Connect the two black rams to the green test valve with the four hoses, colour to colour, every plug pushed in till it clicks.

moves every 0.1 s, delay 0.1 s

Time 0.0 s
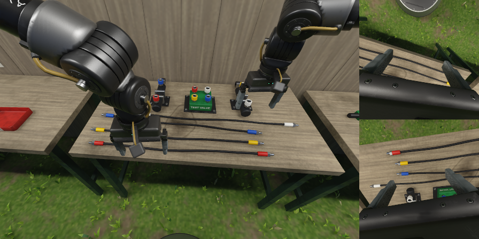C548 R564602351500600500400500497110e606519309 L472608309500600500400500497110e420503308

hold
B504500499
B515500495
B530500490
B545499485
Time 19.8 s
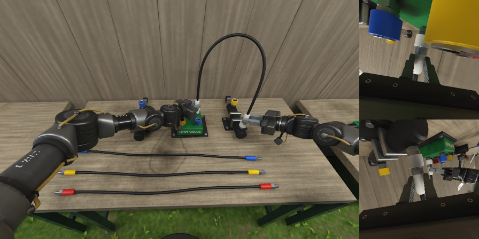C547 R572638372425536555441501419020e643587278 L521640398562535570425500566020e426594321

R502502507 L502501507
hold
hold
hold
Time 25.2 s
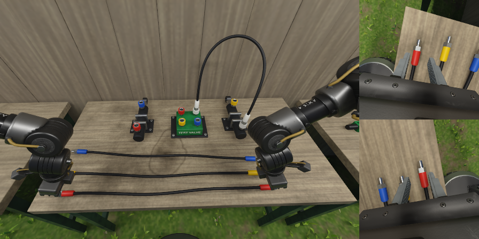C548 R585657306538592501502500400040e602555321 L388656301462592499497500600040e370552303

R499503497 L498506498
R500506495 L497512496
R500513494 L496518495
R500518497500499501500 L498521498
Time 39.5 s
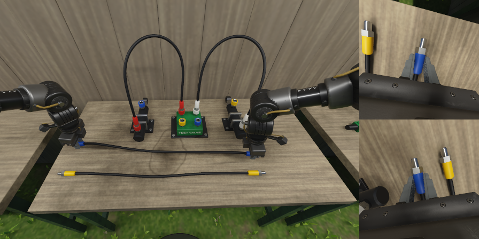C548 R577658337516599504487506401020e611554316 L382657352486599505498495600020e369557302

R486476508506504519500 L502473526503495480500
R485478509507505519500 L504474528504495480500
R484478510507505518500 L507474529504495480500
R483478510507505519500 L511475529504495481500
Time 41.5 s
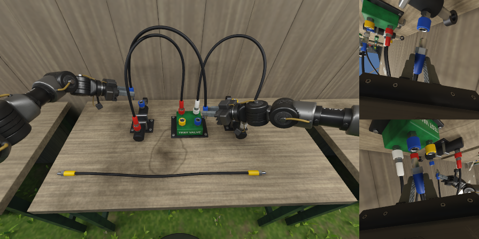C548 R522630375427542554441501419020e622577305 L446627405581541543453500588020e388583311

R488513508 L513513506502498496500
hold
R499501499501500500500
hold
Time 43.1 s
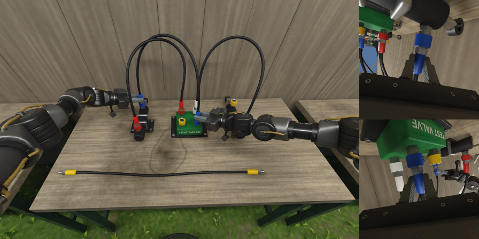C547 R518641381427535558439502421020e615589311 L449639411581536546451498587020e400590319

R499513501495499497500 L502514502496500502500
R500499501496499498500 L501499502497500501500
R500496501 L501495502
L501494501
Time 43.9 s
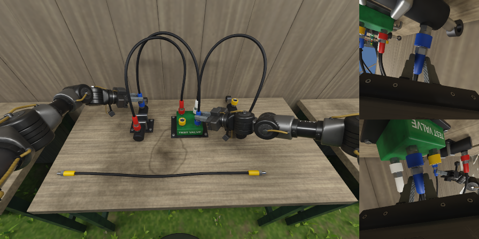C548 R519640377426538556439500420020e618586306 L449638407580539545451500587020e395589313

hold
R500496500500500500520 L501495500501500499520
hold
hold
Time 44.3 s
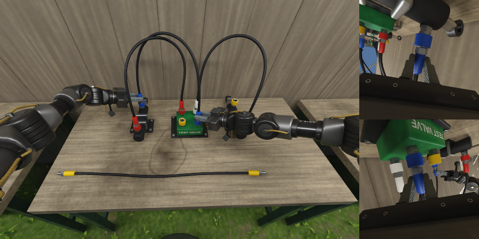C548 R519640377426538556439499420023e617586306 L449637408581538545451500587033e396588313

L500500499
hold
hold
R506500495500500498500 L493499497500501501500
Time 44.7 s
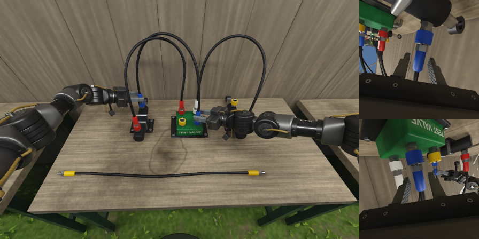C548 R519639378426538556439500420040e617586307 L449637408581538545451500587040e396588313

R516496486499499495500 L480496491498503504500
R525494478497497491500 L466495484496506507500e481478498
R529495474495495487500 L459496478494509511500
R528499474495494484500e518466493 L458502475493511515500
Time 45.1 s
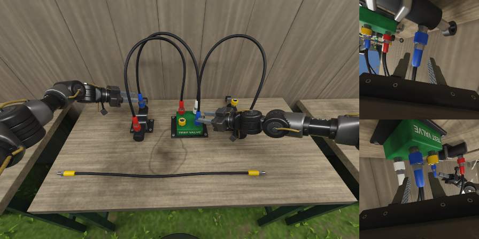C548 R527637371429548552442503418040e625579303 L438635403580547537458500591040e390581313

R526503475494493482500 L460504476493511516500
R524505477494493482500 L463506475493511517500
R522506478493493481500 L465506474493511517500
R522507477493494481500 L466506472493510518500
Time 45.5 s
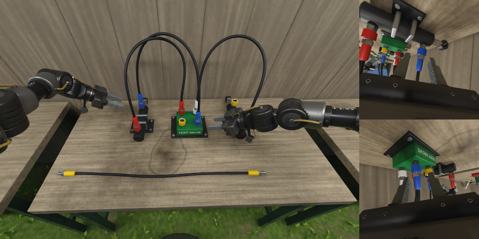C548 R536639361439567542451510413040e628567302 L423638393572566521471501596040e388570315

R522506477494494481500 L467506470493509518500
R524507476494494481500 L467507467494509519500
R524507476494493481500 L468507466494508519500
R525507475493493481500 L468507463495507520500
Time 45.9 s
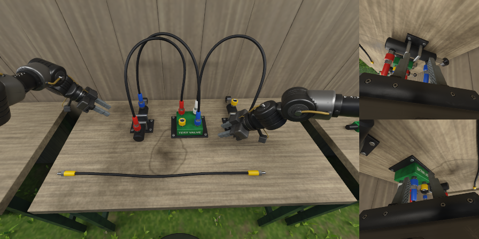C548 R545642352455583531462514409040e628559303 L410640381555583508482503598040e384561313

R526507474493494481500e489478509 L469508461496506520500
R526507474493494481500 L470508458496506520500
R526507474494494481500 L472508456497506520500
R526508474494494481500 L474508455497505520500
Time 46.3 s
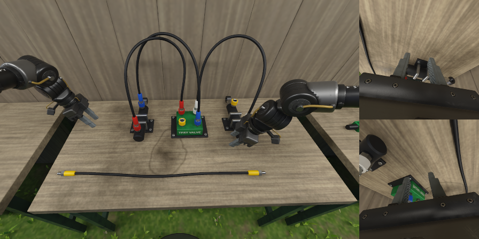C548 R556644342475595520473513405040e624552306 L399643365531595500489504599040e374554306

R526509474493494481500 L476508455498504520500
R526509474493494480500 L478508454498504520500e483487483
R525509475493493480500 L479509453499504521500
R524509476493493480500 L481511453499504520500
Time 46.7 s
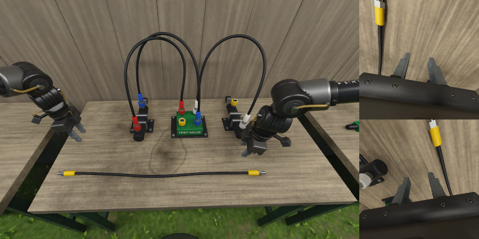C548 R566647332499599511484511402040e617548311 L389647347504600497493503600040e366549299

R523510477493494481500 L483512454500503520500
R522512478494494481500e466499520 L485513455500503520500
R520514480494494481500e463504521 L486514456500503520500
R517514483494494482500 L488514461501503518500
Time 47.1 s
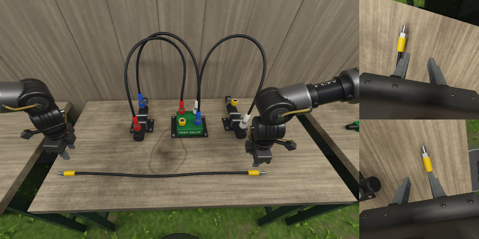C548 R574652323523597503495505400040e606548319 L383652329476597498497501600040e364550297

R513513487495496486500 L491513469501503514500
R508509492497497490500 L494510479500502510500
L498505491500501505500
R501501499 L500501497
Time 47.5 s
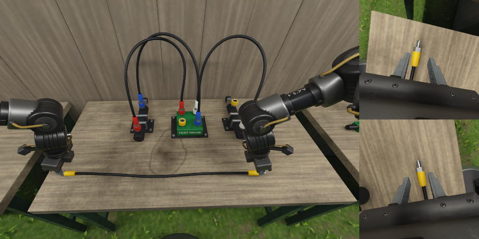C548 R578656319537593500500500400040e597552323 L380656320462593500500499600040e366553299

hold
hold
R500512499 L499512500
R500524499 L499524500e505515506
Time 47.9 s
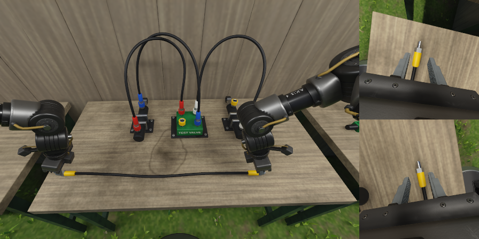C548 R578657320537593500500500400040e597553323 L380657320462593501500499600040e366554299

R500531499 L499531499499500500500e506519507
R500528500 L500528500
R500521500 L501521499
R499514499 L500514499
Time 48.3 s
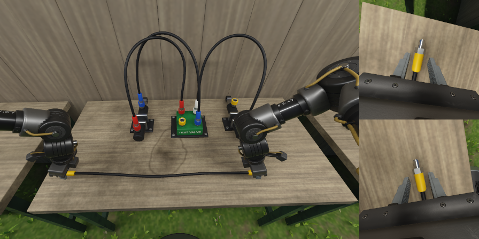C548 R578667319538593500500500400040e595562323 L380667319462593499500500600040e368560301

L500506499e499509498
R500502500
hold
R500500500500500500460 L501500501500500499460
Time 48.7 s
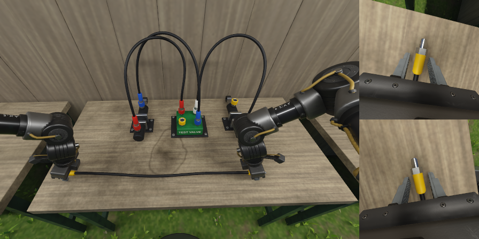C548 R578669319537593500500500400040e595563324 L380669319462593500500500600040e368562301

hold
L500500500
hold
hold
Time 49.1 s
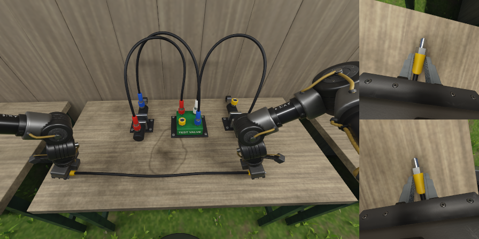C548 R578669319537593500500500400020e595563324 L380669320463593500500500600020e367562300

hold
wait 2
R503488503501501504500 L504487502502498496500
R506477507502503509500 L509475504504496491500
R513468514504506515500e556467473 L518467508506495487500
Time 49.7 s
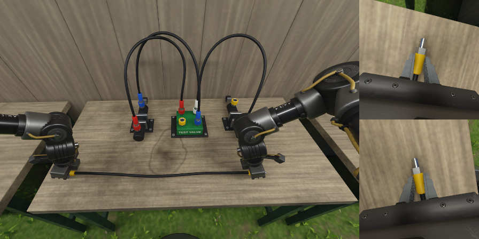C548 R579666320534594501499501400020e601559321 L381666320466594501498499600020e364559297

R518469519504507517500e566475462 L527467511507494484500
R523470527505507519500e570485452 L534469516507493483500
R525475531505507519500 L538474518507492482500
R525476534505507519500 L541477519507493482500
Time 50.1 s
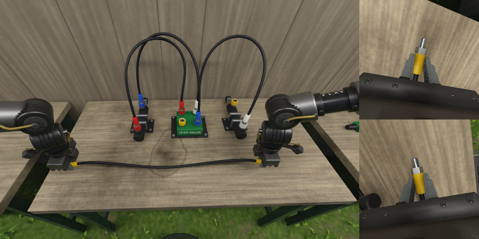C548 R585655328512599504489505401020e626552305 L391655325486599507489491599020e358553291

R523476535505507519500 L543479520508493482500
R522477535505507518500 L545481520508493482500e498497497
R520478536505507518500 L547482520507493482500
R518478538505507519500 L550482521507493481500
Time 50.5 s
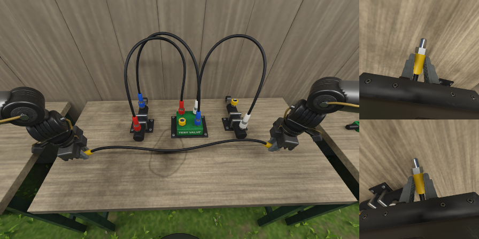C548 R595646342488599510478507403020e639551291 L409647333509598517476486596020e358552290

R515477539505507519500 L551483521507493481500
R511476539506507518500 L552484521508493482500
R506475540506507518500 L553484521508493482500e507507509
R502476541506507519500 L555485521508493482500
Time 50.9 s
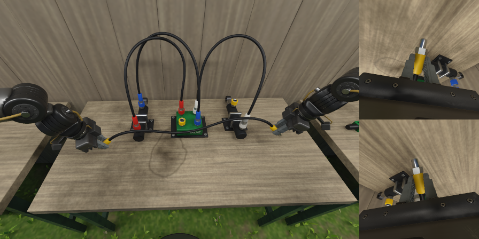C548 R600637357465592519467507406020e641553287 L429640341530591528463484592020e359555292

R497478541506507519500e495504507 L556485522508493482500
R492480541507507518500 L557486523508493483500
R487482541507507517500 L556486524508493483500
R483484540507507516500 L555487524508492483500
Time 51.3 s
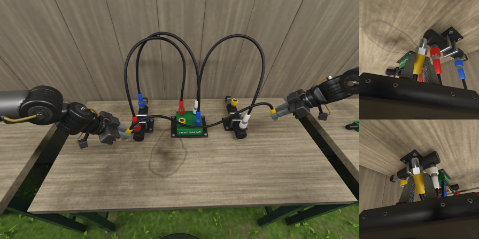C548 R599629373446578531457506410020e639555290 L451634350546579540451485586020e365560299

R479487540507507516500 L555487525508492483500e524521520
R475490539507507516500 L555488526508492483500
R472494539507507516500 L555489527508492484500
R469497539507507515500 L554491528507491484500
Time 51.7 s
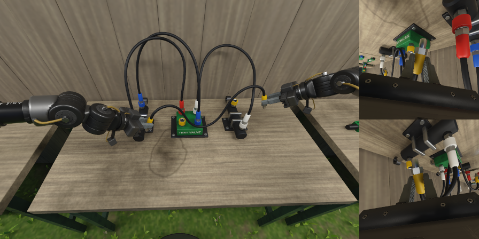C548 R590624389434562542448503414020e634563296 L473629359557562553439489579020e375569306

R466501538507507514500 L554494529507491484500e538534519
R465507537507507513500 L552500529507491485500e541535517
R465513535507507512500 L549507528507492487500
R473519527505505509500 L537514523505494490500
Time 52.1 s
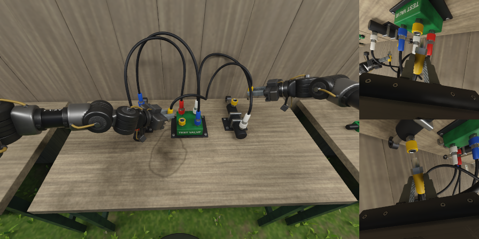C548 R578625404428545553440500420020e625576304 L494628371562545565429497570020e391583313

R481520517503503505500 L524518516503496494500
R490513508 L511513509
R495504502
L500501500
